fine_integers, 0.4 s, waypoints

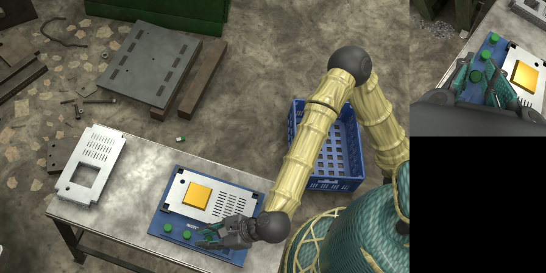R 486 357 698, 60 36 -71, 52 -86 0, 24. Base. Camera 311 658 1927, 26 -40 -88, -81 -58 2
48637,35711,69772,-26343,-7369,-10750,2353,0,0,0

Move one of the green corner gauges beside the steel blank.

44798,30511,71185,-26227,-7324,-10911,0,0,1,0
